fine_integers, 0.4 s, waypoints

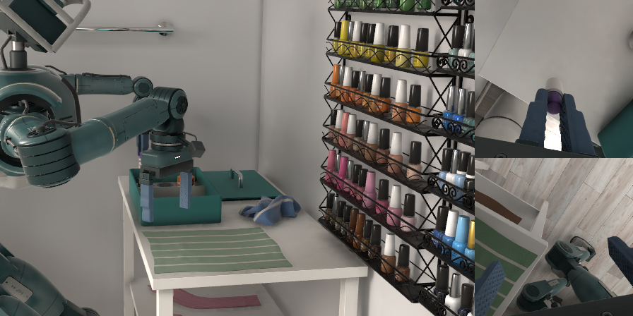R 319 -337 868, 0 0 -100, -70 -71 0, 110. L 363 574 796, 1 0 -100, 38 -93 0, 14. Base. Camera 129 -1768 1273, 22 95 -20, 98 -22 2
31934,-33734,86810,-29061,11911,62,11000,36320,57379,79574,30802,6057,88,1448,0,0,0

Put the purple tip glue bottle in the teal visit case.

31951,-33737,86806,-29060,11909,64,11000,37642,51029,84499,30896,5536,-1,21,1,-27,-1
